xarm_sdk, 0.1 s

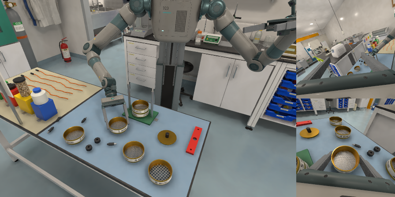R 625 -247 39, 68 39 -62, 50 -87 0, 104. L 494 360 557, 51 -86 -8, -84 -48 -27, 128. Base. Camera 1293 21 712, -81 -12 -57, -16 99 2
right.set_servo_cartesian([625.3, -247.1, 38.7, -179.8, -51.9, 29.6])
right.set_gripper_position(688)
left.set_servo_cartesian([493.9, 359.9, 557.2, -105.7, -73.8, -134.0])
left.set_gripper_position(850)
base.move(0.0, 0.0, 0.0)

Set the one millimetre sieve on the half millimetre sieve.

right.set_servo_cartesian([618.8, -270.3, 74.7, -179.8, -51.8, 27.6])
right.set_gripper_position(621)
left.set_servo_cartesian([493.5, 360.0, 557.3, -105.9, -73.7, -133.8])
